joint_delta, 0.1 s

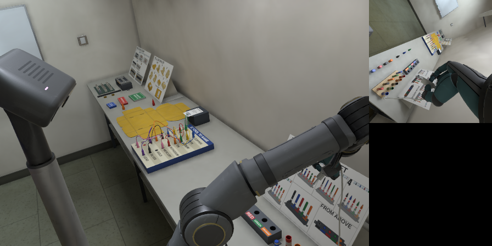R joints 17 20 -3 49 42 106 -99, 475 -23 521, 26 -1 -97, 2 100 0, 3, tips 15 28 90, 16 48 91, 6 38 52. Torso joints 587. Base. Camera 7 -449 981, 32 83 -45, 90 -42 -14

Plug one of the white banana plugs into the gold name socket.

R500500500500500500500497t501506497i501494497m500500500 B500500500
